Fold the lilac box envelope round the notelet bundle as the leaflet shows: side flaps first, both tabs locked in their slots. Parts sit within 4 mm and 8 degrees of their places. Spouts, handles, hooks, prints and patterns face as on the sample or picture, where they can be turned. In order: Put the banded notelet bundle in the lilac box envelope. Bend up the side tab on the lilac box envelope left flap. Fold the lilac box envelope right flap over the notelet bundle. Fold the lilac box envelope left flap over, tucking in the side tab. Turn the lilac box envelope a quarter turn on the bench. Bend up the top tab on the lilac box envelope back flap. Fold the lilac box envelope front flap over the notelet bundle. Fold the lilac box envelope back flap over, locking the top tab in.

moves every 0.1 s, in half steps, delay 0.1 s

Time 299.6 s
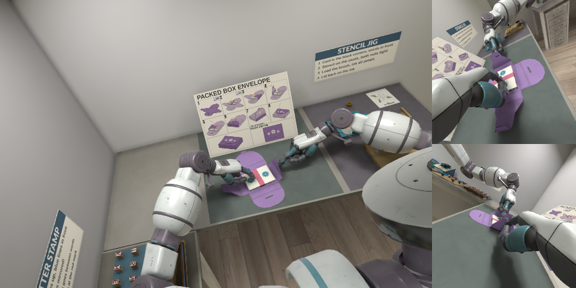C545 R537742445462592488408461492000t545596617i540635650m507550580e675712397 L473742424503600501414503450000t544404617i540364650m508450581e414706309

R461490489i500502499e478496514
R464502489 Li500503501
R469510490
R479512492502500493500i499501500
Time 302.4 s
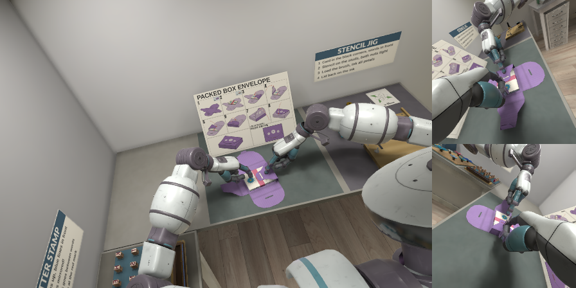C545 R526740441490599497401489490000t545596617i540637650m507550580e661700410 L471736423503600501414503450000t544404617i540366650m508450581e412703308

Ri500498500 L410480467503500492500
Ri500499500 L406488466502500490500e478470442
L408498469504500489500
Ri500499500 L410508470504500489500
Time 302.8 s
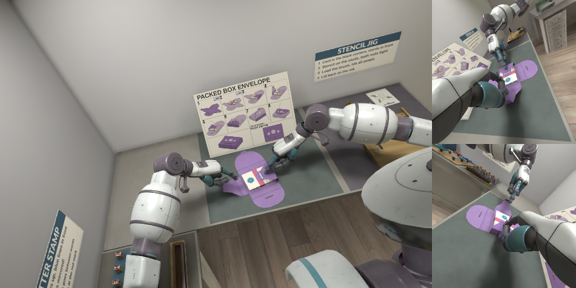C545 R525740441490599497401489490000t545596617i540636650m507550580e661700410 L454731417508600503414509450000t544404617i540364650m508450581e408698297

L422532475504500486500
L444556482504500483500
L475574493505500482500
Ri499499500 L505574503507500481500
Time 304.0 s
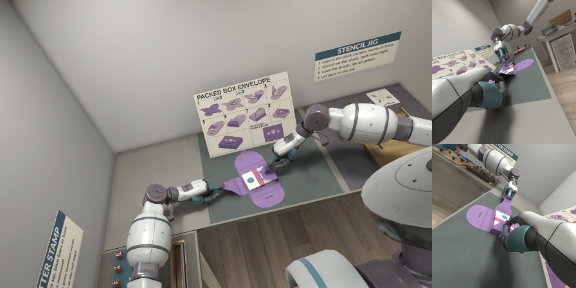C545 R525741441490599497401490490000t545596617i540636649m507550580e661700410 L448751415539591513422540452000t544404617i540364650m508450581e412710289

Ri499498502 L533486511
L526482509
L522476507e495490507
Ri500499500 L524470509
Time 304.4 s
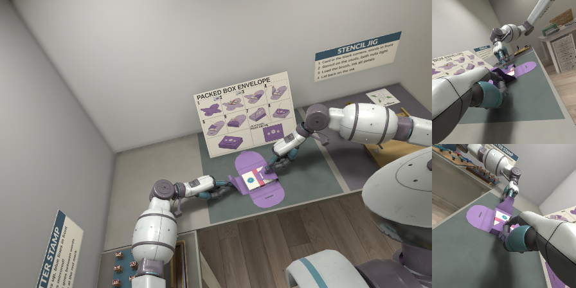C545 R526740441490599497401489490000t545596617i540636650m507550580e661700410 L455748417538591513422540452000t544404617i540365650m508450581e413711290

Ri500500499 L526466509i501499499
L533468511
Ri500499500 L537476512i501498499
L542482514
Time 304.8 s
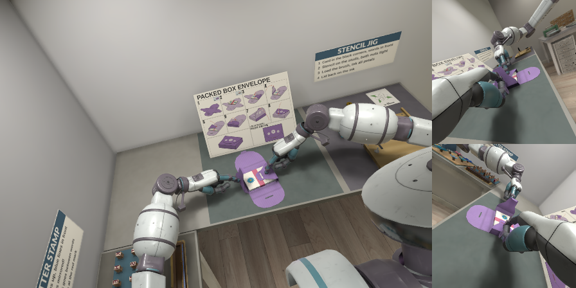C545 R526741441490599497401489490000t545596617i540636649m507550580e661700410 L460742419538591513422540452000t544404617i540365650m508450581e412709292

L540492515
Ri500499501 L535506512
L526512509500500503500i500499500
L518510505498500510500
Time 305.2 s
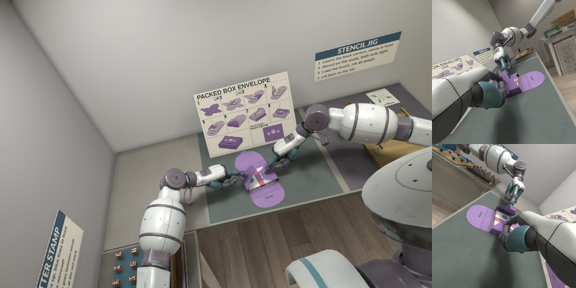C545 R526741441490599497401489490000t545596617i540636649m507550580e661700410 L468740422539591512422540452000t544404617i541363649m508450581e413711296

L511504504496500511500i499500500
L507502502497500508500i499501500
hold
Li500502500
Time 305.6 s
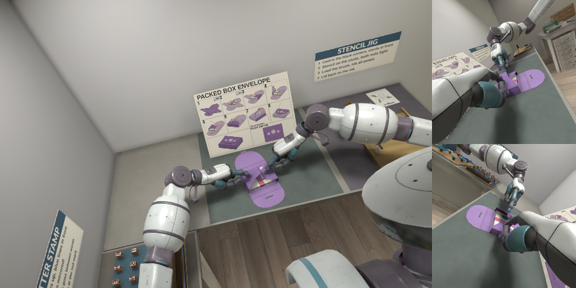C545 R526741441490599497401489490000t545596617i540636650m507550580e661700410 L471741423533594511419534452000t544404617i540362649m508450581e413710297

Ri500498501 Li500502501
hold
hold
Ri500499500
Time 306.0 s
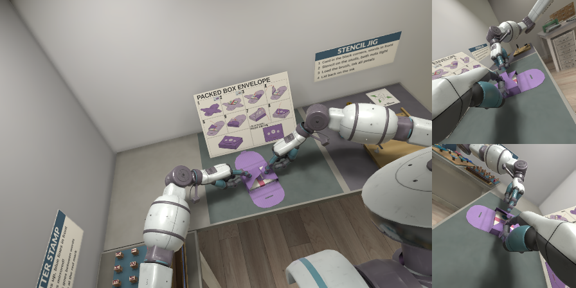C545 R526740441490599497401489490000t545596617i540636650m507550580e661700410 L471741423533594511419534452000t544404617i540363649m508450581e413710298

hold
L501500502498500504500i500502501
L501498502498500510500e492482509
L503496500496500514500
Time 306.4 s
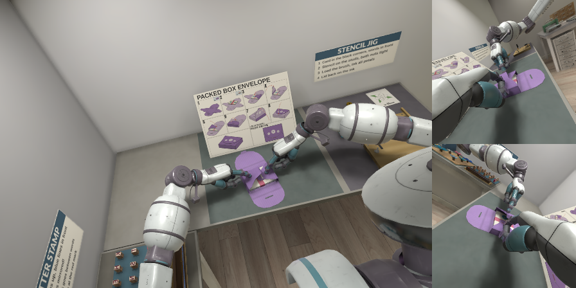C545 R526741441490599497401489490000t545596617i540636650m507550580e661700410 L471742423532594510419533451000t544404617i540363650m508450581e413710298

L501494502495500515500
L500496500493500517500
L497494500495500515500
Ri499498501 L497498500496500514500i499501500
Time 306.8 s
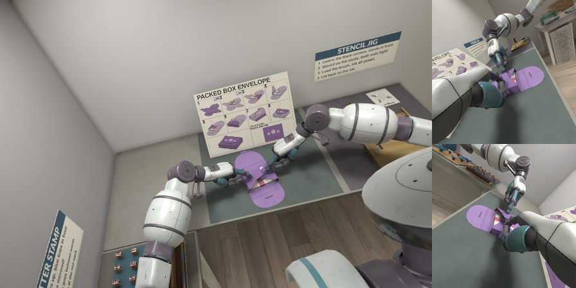C545 R526741441490599497401489490000t545596617i540636649m507550580e661700410 L471741423523597507416523451000t544404617i540364650m508450581e412706300

hold
L500500500
hold
Ri500498500
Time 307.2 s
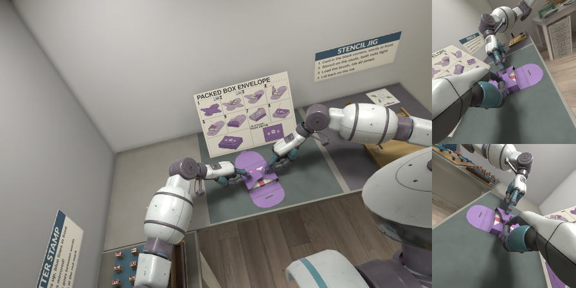C545 R526741441490599497401489490000t545596617i540636650m507550580e661700410 L470740422517598506415517450000t544404617i540364650m508450581e411705302

hold
hold
hold
Ri500498501 L498502501
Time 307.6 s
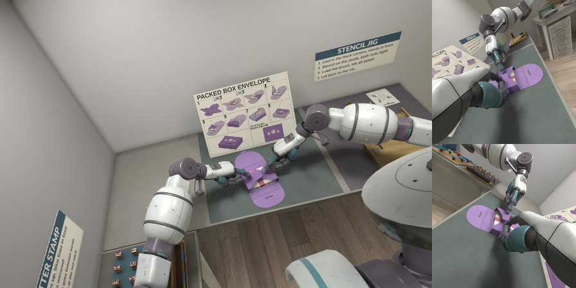C545 R526741441490599497401489490000t545596617i540636649m507550580e661700410 L470740422517598506415517450000t544404617i540364650m508450581e411704301

L497502500
hold
hold
Ri500499501
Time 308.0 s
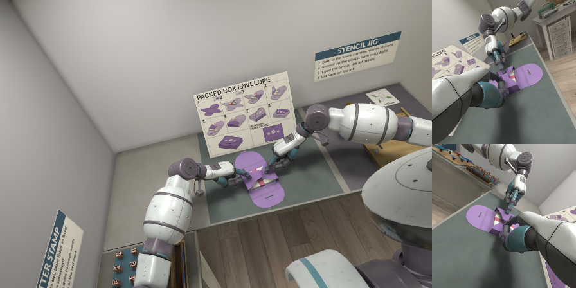C545 R526741441490599497401489490000t545596617i540636649m507550580e661700410 L470740422517598506415518450000t544404617i540364650m508450581e411704301

hold
Li501500500
hold
hold
L500504500
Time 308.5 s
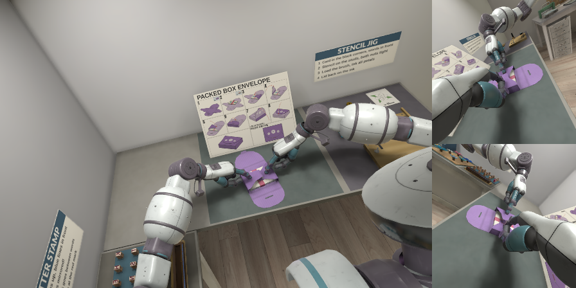C545 R526740441490599497401489490000t545596617i540636650m507550580e661700410 L470740422517598506415517450000t544404617i540364650m508450581e411704301

hold
L501506502
Li499501500
R497498500 L500504500
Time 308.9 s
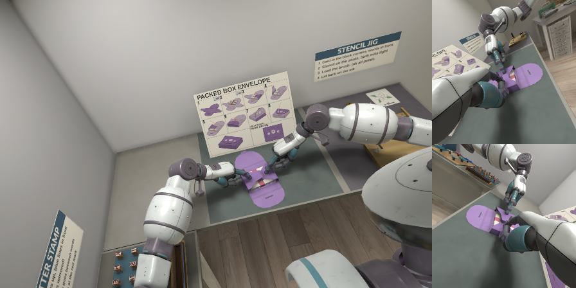C545 R526740441490599497401489490000t545596617i540636650m507550580e661700410 L470741422517598506415518450000t544404617i541364649m508450581e411705301

R496496498i500499500
R496496498
R497496500 L500502500i500502501
R498494501i500501500
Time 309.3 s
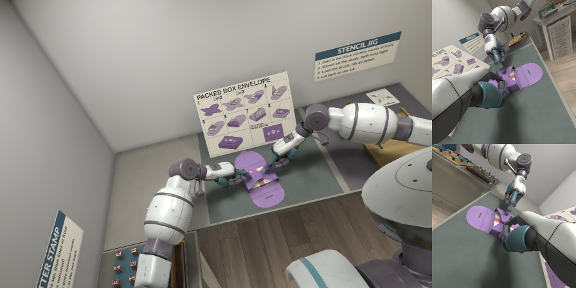C545 R525740441490599497401490490000t545596617i540635650m507550580e661700410 L470741422517598506415518450000t544404617i540363649m508450581e411705301

hold
hold
hold
R501506502
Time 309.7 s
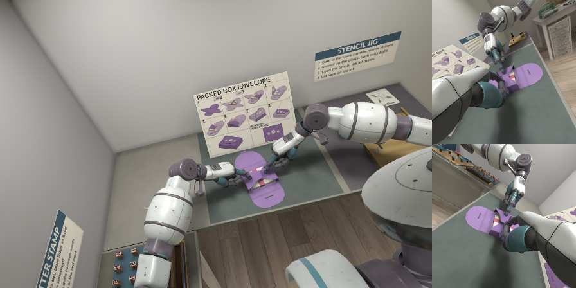C545 R525739441490599497401490490000t545596617i540636650m507550580e660699410 L470741422517598506415518450000t544404617i540364649m508450581e411705301

R503512500 Li500502501
L500500500
L501498502
hold
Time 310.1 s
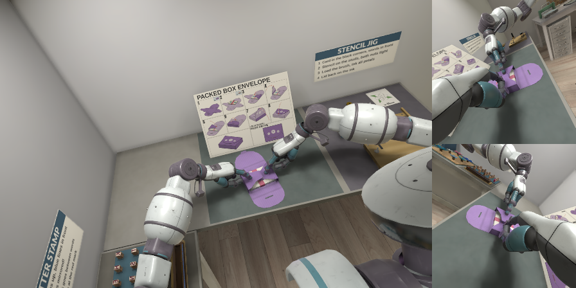C545 R525740441490599497401490490000t545596617i540637650m507550580e661700410 L470741422517598506415518450000t544404617i540364650m508450581e411705301

L500500500
hold
Ri500500499
Li499500501
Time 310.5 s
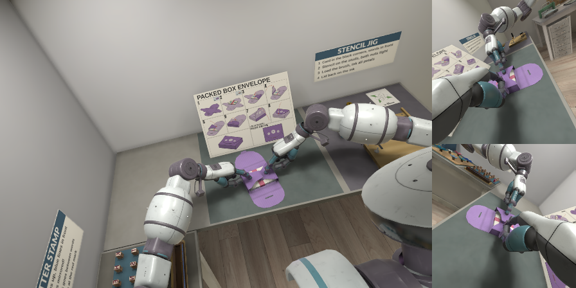C545 R525740441490599497401490490000t545596617i540637650m507550580e661700410 L470741422517598506415518450000t544404617i540365650m508450581e411705301

Ri500499500
hold
Ri500498501 Li500502500
Li500503501
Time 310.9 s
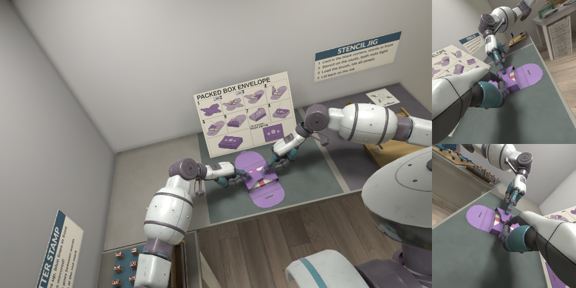C545 R525741441490599497401490490000t545596617i540637649m507550580e661700410 L470741422517598506415518450000t544404617i540364650m508450581e411705301

Li500502500
L501504502i500499500
Li500498499
R497500500 L501504502i500499499
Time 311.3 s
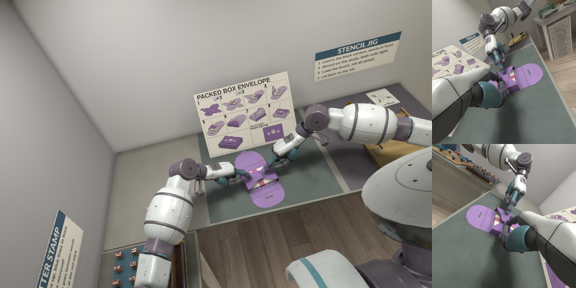C545 R525741441490599497401490490000t545596617i540636649m507550580e661700410 L470741422517598506415518450000t544404617i540364650m508450581e411705301

R497498500 Li500499499
R497496500 Li500501500
R500494500 L500502500
R500494500 Li500502501
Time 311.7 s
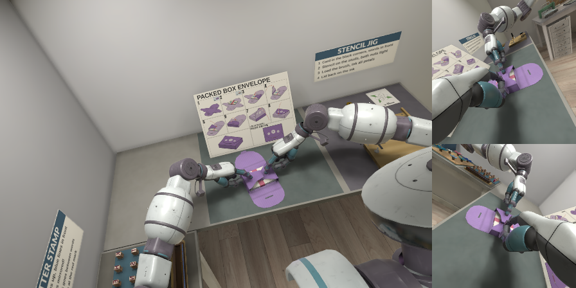C545 R525740441490599497401490490000t545596617i540635650m507550580e660700410 L470741423517598506415518450000t544404617i540362649m508450581e412705301

Ri500501500
Li500502501
Li500502501
Li500503501
hold
Li499503501
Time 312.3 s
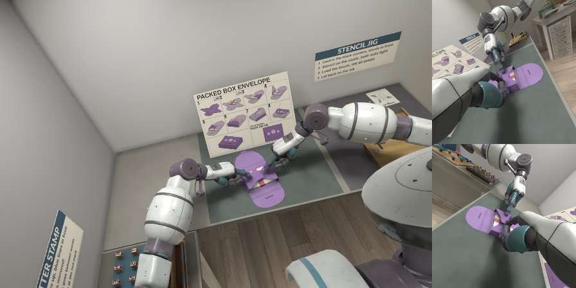C545 R525739441490599497401490490000t545596617i540636650m507550580e660700410 L470741423517598506415518450000t544404617i540363649m508450581e412705301

R500506500
R500510500
R500510500 L501500502
L501498502
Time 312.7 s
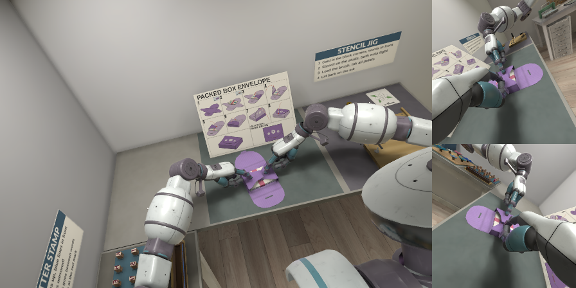C545 R525740441490599497401490490000t545596617i540636650m507550580e660700410 L470741422517598506415518450000t544404617i540364650m508450581e412705301

hold
hold
hold
L501500502i500501500
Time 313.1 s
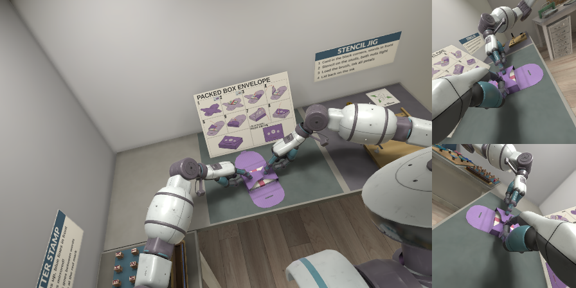C545 R525741441490599497401490490000t545596617i540637650m507550580e660700410 L470741423517598506415518450000t544404617i540365650m508450581e412705302

Ri500499500 L504500502
hold
hold
L500500500
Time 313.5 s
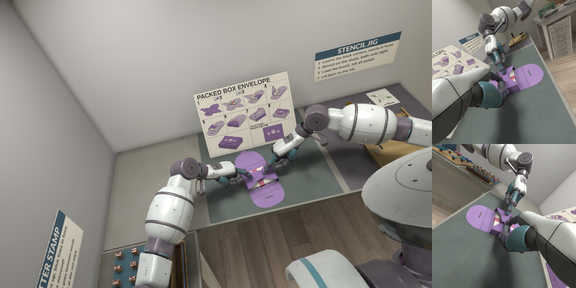C545 R525741441490599497401490490000t545596617i540636649m507550580e660700410 L471741423517598506415517450000t544404617i540365650m508450581e412705302

Li500499500
hold
Ri500499501 Li500499500
L504502502
